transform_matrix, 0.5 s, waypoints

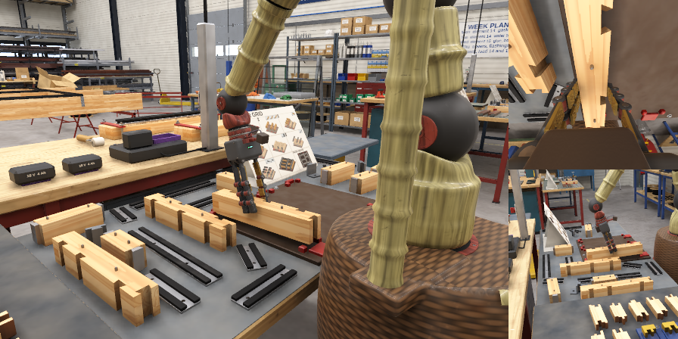R 465 57 83, -30 -8 -95, 22 -97 1, 49. Base. Camera -278 592 436, 78 -56 -27, -58 -82 0
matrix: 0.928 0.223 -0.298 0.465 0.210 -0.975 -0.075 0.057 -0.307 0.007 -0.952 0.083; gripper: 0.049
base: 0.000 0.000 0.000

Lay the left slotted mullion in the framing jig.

matrix: 0.933 0.217 -0.288 0.467 0.206 -0.976 -0.067 0.058 -0.295 0.003 -0.955 0.075; gripper: 0.038
